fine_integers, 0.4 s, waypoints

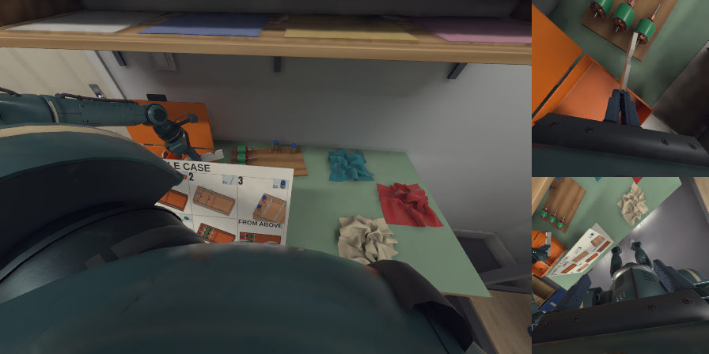R 287 24 620, 0 0 -100, 0 -100 0, 110. L 342 539 119, 28 -18 -94, -55 -84 -1, 6. Base. Head 35 50. Camera 92 44 591, 53 37 -77, 57 -82 0
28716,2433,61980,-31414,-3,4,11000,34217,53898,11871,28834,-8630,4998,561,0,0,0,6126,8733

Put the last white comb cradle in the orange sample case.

28718,2424,61979,-31413,-3,0,11000,28451,63949,11810,30871,-1348,5381,0,-8,-1,0,6099,8732
